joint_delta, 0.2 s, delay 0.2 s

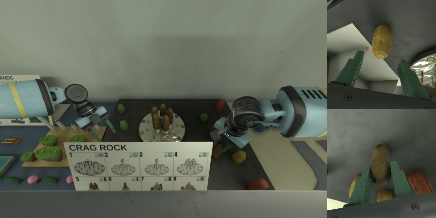R joints 117 54 -119 127 -95 71 -54, 360 -240 109, 1 0 -100, 81 58 1, 30. L joints 111 54 -117 98 123 -71 83, 408 255 108, -32 -38 -87, 78 -63 -1, 56. Torso joints 492. Base. Head 0 46. Camera 128 0 567, 70 0 -72, 0 -100 0

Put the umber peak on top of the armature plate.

R580471542488610550480470 L501501500500500499500500 B500500500
